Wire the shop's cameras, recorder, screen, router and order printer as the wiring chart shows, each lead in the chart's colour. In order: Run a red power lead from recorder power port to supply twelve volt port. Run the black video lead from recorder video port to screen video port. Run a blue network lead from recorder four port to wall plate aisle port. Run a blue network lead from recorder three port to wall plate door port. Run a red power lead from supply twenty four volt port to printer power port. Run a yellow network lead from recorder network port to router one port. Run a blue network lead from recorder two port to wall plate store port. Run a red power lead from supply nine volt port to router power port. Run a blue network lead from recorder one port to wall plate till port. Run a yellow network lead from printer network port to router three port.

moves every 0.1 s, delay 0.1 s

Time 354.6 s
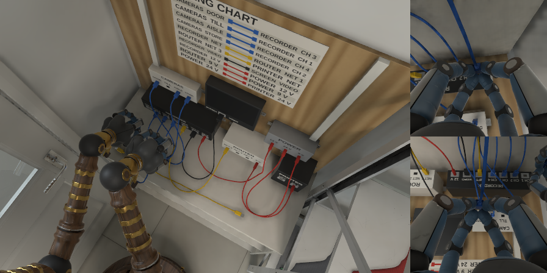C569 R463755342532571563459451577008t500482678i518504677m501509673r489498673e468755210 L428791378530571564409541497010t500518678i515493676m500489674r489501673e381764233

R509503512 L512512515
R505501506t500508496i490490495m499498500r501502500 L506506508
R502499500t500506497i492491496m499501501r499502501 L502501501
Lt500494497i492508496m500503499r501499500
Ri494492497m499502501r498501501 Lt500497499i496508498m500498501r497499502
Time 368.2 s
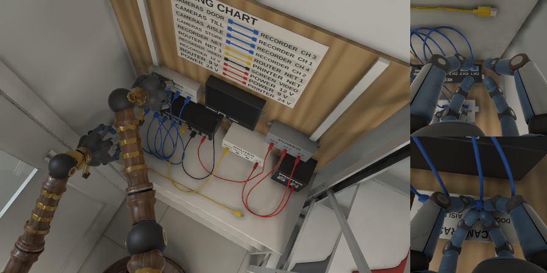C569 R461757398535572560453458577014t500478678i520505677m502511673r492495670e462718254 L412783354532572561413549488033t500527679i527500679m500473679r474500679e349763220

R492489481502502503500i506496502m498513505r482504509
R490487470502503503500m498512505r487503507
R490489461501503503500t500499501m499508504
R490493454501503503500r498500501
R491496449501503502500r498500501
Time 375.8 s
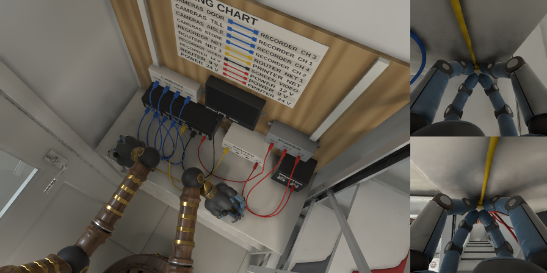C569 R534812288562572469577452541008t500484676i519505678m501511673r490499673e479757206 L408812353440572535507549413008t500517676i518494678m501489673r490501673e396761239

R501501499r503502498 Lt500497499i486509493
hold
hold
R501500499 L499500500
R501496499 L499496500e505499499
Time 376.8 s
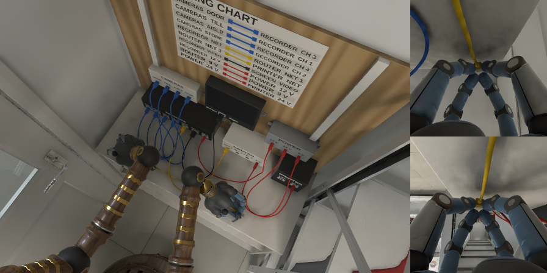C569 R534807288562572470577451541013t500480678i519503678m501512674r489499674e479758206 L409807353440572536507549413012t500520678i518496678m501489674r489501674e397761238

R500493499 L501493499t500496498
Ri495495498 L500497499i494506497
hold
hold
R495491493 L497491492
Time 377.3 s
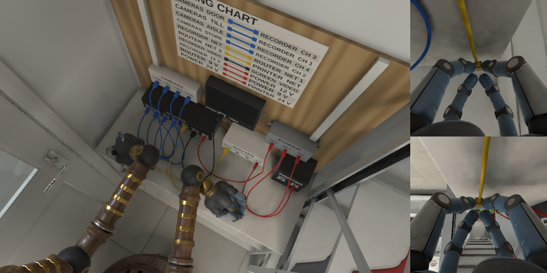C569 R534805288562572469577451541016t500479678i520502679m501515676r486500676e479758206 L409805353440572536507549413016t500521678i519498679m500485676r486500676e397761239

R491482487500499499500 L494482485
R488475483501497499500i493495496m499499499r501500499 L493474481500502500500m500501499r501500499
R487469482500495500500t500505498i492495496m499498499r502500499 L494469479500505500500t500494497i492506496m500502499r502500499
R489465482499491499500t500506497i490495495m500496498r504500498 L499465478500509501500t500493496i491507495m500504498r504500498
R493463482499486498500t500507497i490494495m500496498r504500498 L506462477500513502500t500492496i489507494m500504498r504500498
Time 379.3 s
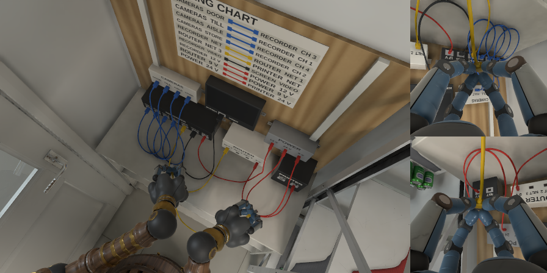C569 R542771281558570542498450586010t500481677i519503678m502510673r491498673e481765160 L474769317501569572427550454010t500520678i518497678m501490673r490502673e387764226

R510511502499483500500 L546499485500519501500
R510515499499483500500 L544499483500518502500
R510517498498484500500 L542499482500518502500
R515519506498485500500 L540499481501517502500e515497497
R520522515498486500500 L537500483502516502500i489510494
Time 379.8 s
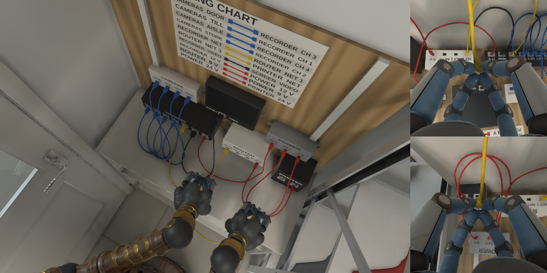C569 R548779283542571556470453583010t500481677i519503678m502510673r491498673e481765153 L500769309522569568413546481010t500520678i518497678m501490673r490502673e395763227

R523521522499488500500 L531502489501513502500
R524519525499491500500 L524502498501509501500
R523518525499495500500 L520502507500506501500
R522517524500497499500 L516503515500504500500
R521516524 L514503519
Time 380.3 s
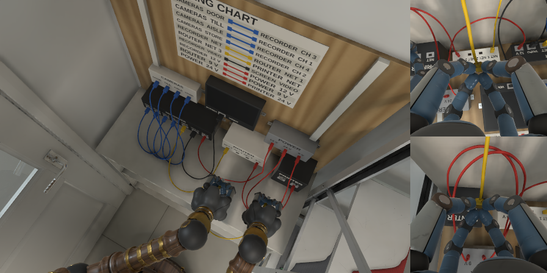C569 R561791296532573560456455578010t500481677i519503678m502510673r491498673e484765166 L516770307532569565410543498010t500520678i518497678m501490673r490502673e403761226

R521515523 L511504520
R518513519t500508496i486497493 L508503518
R513510515 L505503514
R506505509 L502500507
Lt499494497i494508497m499499501r499498501
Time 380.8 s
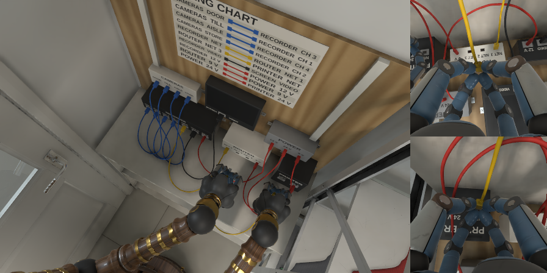C569 R571799307532573561455455577009t500482677i517505677m501510673r491498673e486764180 L522773317533569564410543499010t500520678i518497678m501490673r490502673e409759230

Rt500506497i490494495m499498500r501502500 Lt499497499i497506499m499495503r495498503
Rt500503499i495494497m499503502r497502502 L498499499t499496498
Rt500502499i496494498m499504502r496502502 Lm499497501
Li495505497r499500500
Rm499501501 L498500501
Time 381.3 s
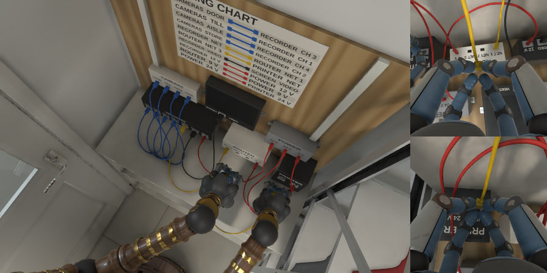C569 R571799307532573561455455577014t500480678i518505678m501513675r487500675e486764181 L522773317533569564410543500015t500521678i520498679m500485676r486500676e410759230

R498499501r500500501 L497500501
hold
R498498500
hold
hold
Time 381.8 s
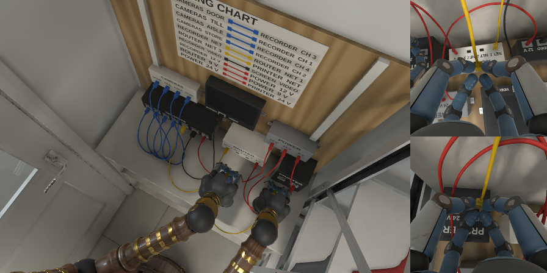C569 R570799307532573561456455577015t500480678i518504678m500514676r487500676e486764181 L522773317533569564410543500015t500520678i520498679m500485676r486500676e409759230

hold
R504498506500498501500t500504498i494496497m500499499r501500499
R508497512500497501500t500505498m500498499
R508497512i493495497r502500499
R506498510500499500500
R503498507
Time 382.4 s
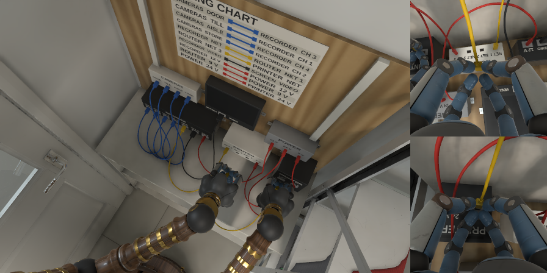C569 R574798312530573562454454576013t500481678i518505678m500513675r488500675e488763187 L522773317533569564410543500015t500520678i520498679m500485676r486500676e409759230

R501498504
R501499503
R501499503e499498509
hold
Rt500506497i491496496m500497499r502501499
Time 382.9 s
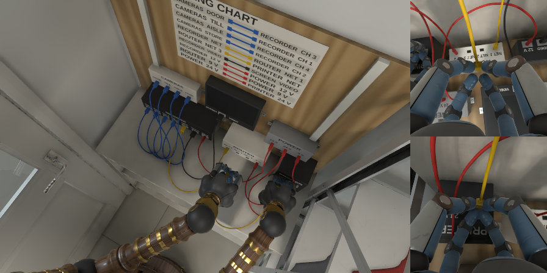C569 R575798315529573562454454576013t500481678i518504678m500513675r488499675e489762191 L522773317533569564410543500015t500520678i520498679m500485676r486500676e409759230

Rt500507497i489496495m500496498r504501498
Rt500508496i488495494m500494497r506501497
Rt500511494i483495490m499490494r510501494
Rt500518489i473495483m499481487r519501487
Rt500521487i468495479m498478484r522502484
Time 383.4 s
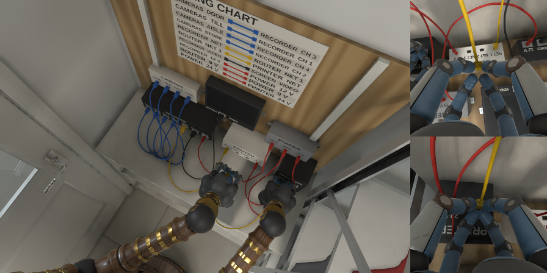C569 R575799314529573562454455576008t500482677i517506677m502509674r492498673e488762191 L522773317533569564410543500015t500520678i520498679m500485676r486500676e409759230

R500498502t500521487i469494479m498478484
R501499503i469494479
hold
hold
R498499498500500500500t500519488i472494481m498480486r516503488
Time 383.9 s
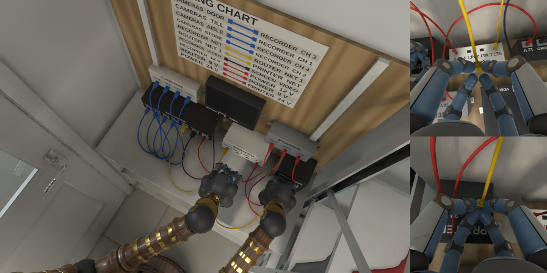C569 R575798315529573562453455576007t500483677i516506677m502509674r495497672e489762192 L522773317533569564410544500015t500520678i520498679m500485676r486500676e409759230

R495499492t500516491i476494485m498484490r512503492
R492500487t500513493i479493488m498487492r509503494
R491500486t500508496i487493493m499494497r502503499
R491501487t500507496i488493494m499496498r500503500 L498498498
R492501489t500507496i489493494m499496498
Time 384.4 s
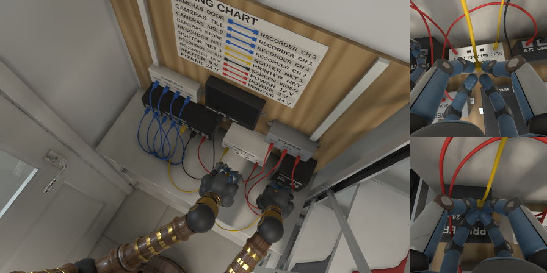C569 R573799309529573562454455576008t500483678i516507677m501510674r493497673e487763186 L522773317533569564410543500015t500520678i520498679m500485676r486500676e409759230

R495500493t500507497i489493495m499497498r501503500
Rt500504498i494493497m499501500r497503502
Rt500504498
Rt500504498
Rm500499500
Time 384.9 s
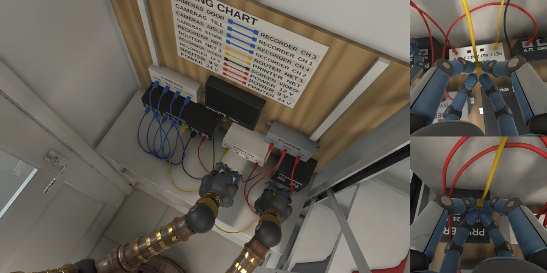C569 R571799307529573562453455576012t500482678i517507678m500513676r490499675e487764182 L522773317533569564410543500015t500520678i520498679m500485676r486500676e409759230

R498499499
hold
R498499499
R498499499
Ri494494497
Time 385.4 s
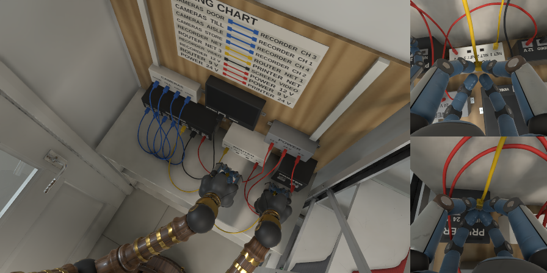C569 R571799307529573562454455576012t500482678i517506678m500513676r490499675e487764182 L522773317533569564410543500015t500520678i520498679m500485676r486500676e409759230

hold
hold
R501497503500500497500i493494497m500497499
R503496507500500495500t500505498r501501500
R503496510499499495500
R504497511499499495500i492494496
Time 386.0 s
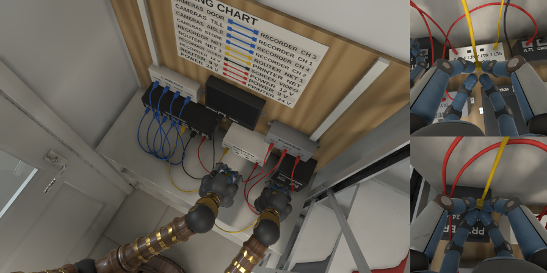C569 R572799309532572562451457576012t500482679i517506678m500513676r489499675e487764183 L522773317533569564410543500015t500520678i520498679m500485676r486500676e409759230

R504497510
R503497508
R502498505
R501499504
R501499504
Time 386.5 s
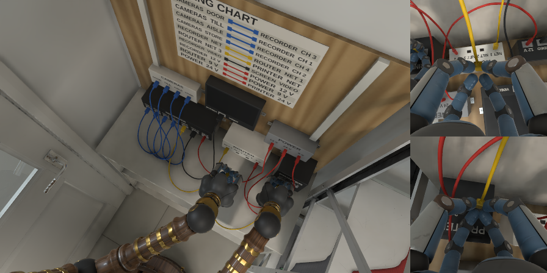C569 R575798314534571561449459576012t500482679i517506678m500512676r490499675e487763188 L522773317533569564410543500015t500520678i520498679m500485676r486500676e409759230

R500498503
R500498502t500507497i491494496m500496498r502501499
Rt500508496i489494495m500494497r504501498
Rt500509495i487495493m500493496r506501497
Rt500510494i485494492m500492495r507502496
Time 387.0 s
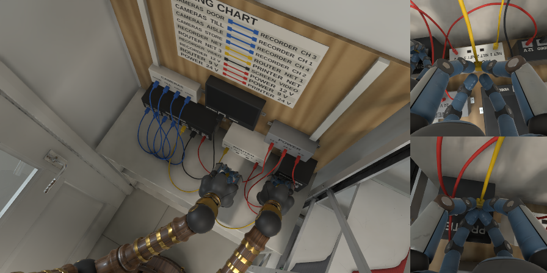C569 R575798314534571561449459576010t500482679i517506678m501511676r491498675e488762189 L522773317533569564410543500015t500520678i520498679m500485676r486500676e409759230

Rt500514493i480494489m499488492r511502493
Rt500521488i470494481m499478485r520502486
Rt500523485i467494477m499476482r522503483
R500499503i467494477m498476482
hold
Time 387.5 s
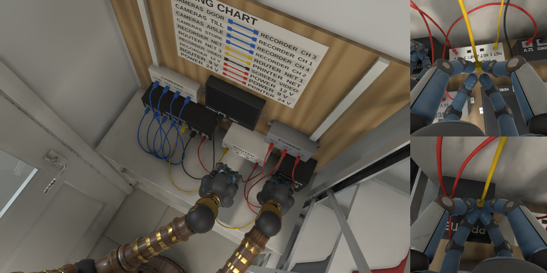C569 R575798314534571561449459576006t500484678i516507678m502509674r495497673e488762189 L522773317533569564410543500015t500520678i520498679m500485676r486500676e409759230

R501500503
hold
hold
R501500504
R502501505
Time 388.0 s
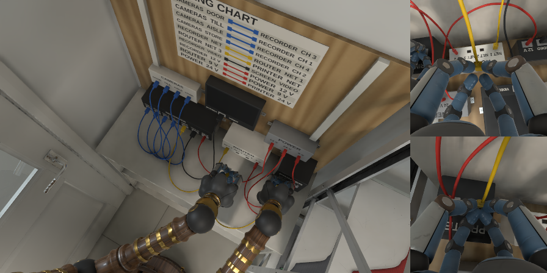C569 R575798315534571561449459576006t500484678i516507678m502509674r495497672e488762190 L522773317533569564410543500015t500520678i520498679m500485676r486500676e409759230

R502501506
R502501506
R503502507
R504503508
R504503508
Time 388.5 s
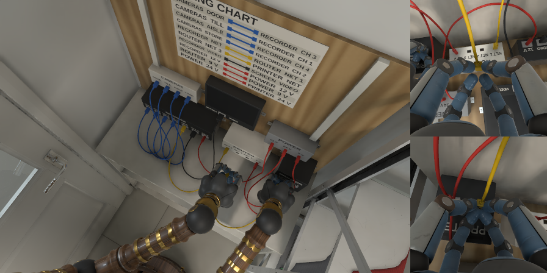C569 R576798316534571561449459576006t500484678i516507678m502509674r495497672e488762192 L522773317533569564410544500015t500520678i520498679m500485676r486500676e409759230

R503503508
R502503506
hold
hold
hold
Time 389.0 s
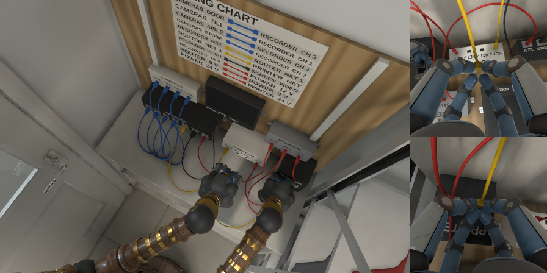C569 R576798317534571561449459576006t500483678i516507678m502509674r495497672e489761193 L522773317533569564410544500015t500520678i520498679m500485676r486500676e410759230

hold
R501503503t500519489i472494482m498481488r515504490
R499503500t500517490i474496484m498483489r513504491
R499503500t500512493i482496489m498490494r506503496
Rt500501498i496496497m498504501r492503503
R499502501t500494501i507496501m499514505r482503506
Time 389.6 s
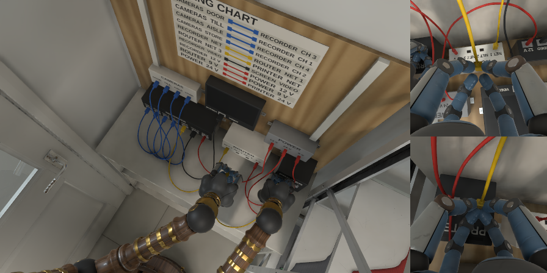C569 R576799317534571562449459576007t500483678i516507678m501510674r494497673e488762192 L522773317533569564410543499015t500520678i520498679m500485676r486500676e410759230

Rt500493501i509496501m499514504r483503506
Rt500493501i509495502m499514505r482503506
Rt500497500i506494501m499513504r481503506
Ri502496501m498513505r481503507
R500497502500500500500t500498500i501498500m498515505r477504507
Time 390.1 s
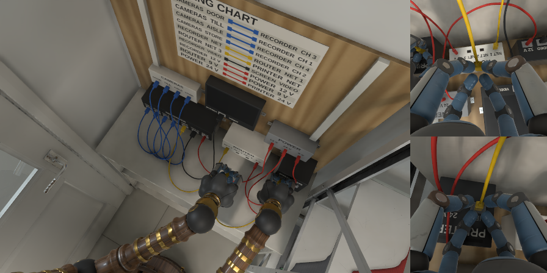C569 R576800316535571561449459576025t500475679i526501679m502520676r485498674e488762191 L522773317533569564410543500015t500520678i520498679m500485676r486500676e409759230

R497493496500501501500m497515504r476504507
R493488489501503503500t500499500m497514504r476504507
R489485480502503504500m497509503r481505506
R486485470502503504500m500498500r489503503
R483486461501502503500m501493498r507499499
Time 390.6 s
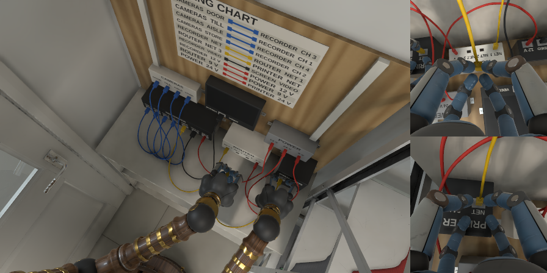C569 R573795309534571561455455577043t500473679i526500679m498535681r459503682e487763185 L522773317533569564410543499015t500520678i520498679m500485676r486500676e409759230

R482486456500501502500m501492498r513497497 L499500498
R482487454500501502500r513498497 L505505496
R482488454501501502500 L511512494
R483489455501501502500 L516519496
R484488458e496497457 L518523500t500495498i493505497m500501500r501500500
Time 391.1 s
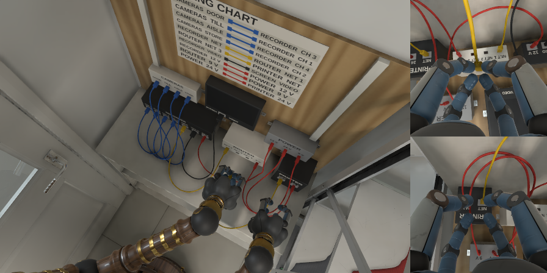C569 R564788285534571561459453578035t500473679i526500679m499527679r472501680e483765161 L526777315533569564410543500015t500520678i520498679m500485676r486500676e411759230

R491489473500501501500 L518524507
R498491488500501502500 L515524514t500494497i491506496m500502499r502500499
R501493497 L512522519500501500500i490506495m500503498r503500498
R501494499 L510521521t499493496i488506494m500504498r504500498
R500496498 L508516518t499492495i487506493m500505497r505500497
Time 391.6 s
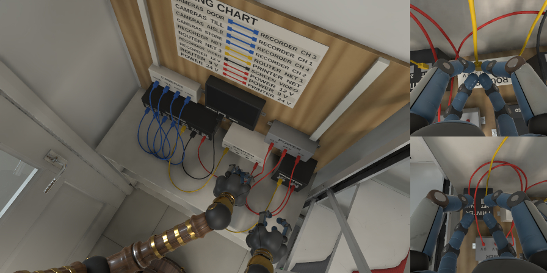C569 R561783275533572561461451578034t500473679i526500679m499527679r473501680e482765150 L535791322532569564410543500013t500520678i520498679m500487675r488500674e417756232

R499498498501500500500 L506512513t499491495i485507492m499505497r505500497
L503505507
Lt499493496i487508493
Lt500494497i489508494m499501499r501498499
Lt500497499i494508497m499497502r497498502
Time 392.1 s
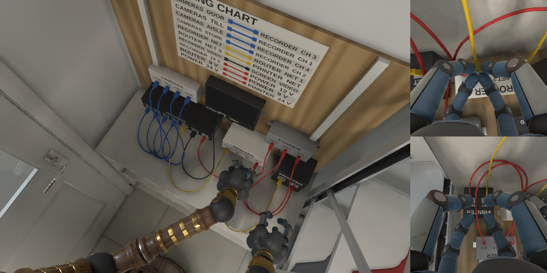C569 R562783275533572562461451578034t500473679i526500679m499527679r473501680e482765149 L538795327533569564410543500010t500519677i518497678m501490673r490502673e421753235

Lt500498499i496507498m499495503r495498503
Lt500496498
R499498500 Lr498500501
R500498500
hold
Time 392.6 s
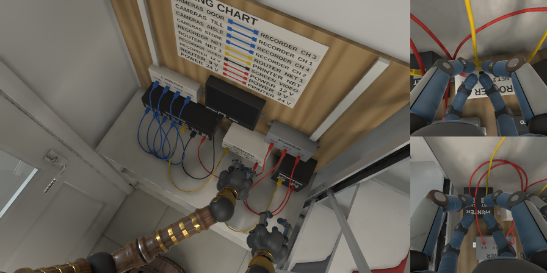C569 R562782275533572562461451578034t500473679i526500679m499527679r473501680e482765150 L538795327533569564410543500016t500521678i520498679m501485676r486500676e421753235

hold
hold
L500498504498499499500i493505496m499501499r501500499
L502497508496498498500
L503496511495498497500t500494497i493506497
L504496511495498497500m500501500e513492504
